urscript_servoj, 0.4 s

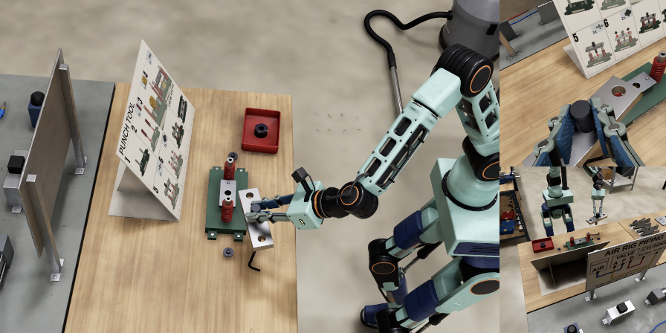R joints -9 26 30 108 -82 53 -68, 612 161 1105, 70 -31 -64, -38 -93 4, 24. Torso joints 397. Base. Camera 739 1086 2410, -6 -63 -77, -100 0 8
servoj([-0.1487, 0.4492, 0.5221, 1.8934, -1.4397, 0.9191, -1.1858])
rq_move(211)
set_torso([0.397])
set_base([0.000, 0.000, 0.0000])

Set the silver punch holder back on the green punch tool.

servoj([-0.0164, 0.4058, 0.5118, 1.8961, -1.3677, 0.9042, -1.2762])
rq_move(255)
